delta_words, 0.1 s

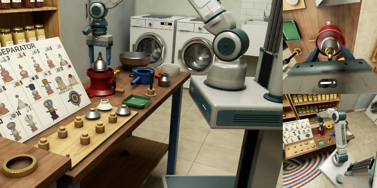R -176 306 1257, 1 100 1, -91 1 42, 74. Base. Camera 451, 1 34 94, 100 -3 0

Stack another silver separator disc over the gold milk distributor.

R right 1 up 18 near 16 B500500500
